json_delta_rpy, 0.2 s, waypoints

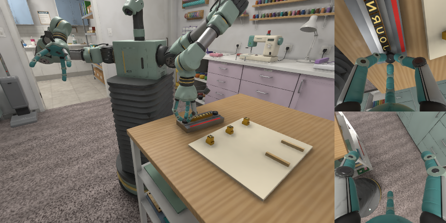R 418 -221 1026, 61 31 -73, 10 -95 -31, 142, tips 0 -82 147, 71 41 147, -71 41 147. L 327 361 834, 0 0 -100, 49 87 0, 21, tips 0 18 147, 15 -9 146, -16 -9 146. Base. Camera 946 503 1166, -85 -31 -43, -34 94 -1

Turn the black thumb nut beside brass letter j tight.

{"right": {"position": {"x": -0.2, "y": -0.1, "z": 0.0}}, "left": {"position": {"x": -0.1, "y": 0.1, "z": -2.8}, "rotation": {"roll": 0.0, "pitch": -0.1, "yaw": 0.0}, "grip": 0.02, "thumb": {"thumb_x": 0.0, "thumb_y": -5.7, "thumb_z": -2.5}, "index": {"index_x": -6.1, "index_y": 4.1, "index_z": -3.0}, "middle": {"middle_x": 6.1, "middle_y": 3.6, "middle_z": -3.0}}, "base": {"forward": 0.1, "left": -0.1, "turn_left": 0.0}}
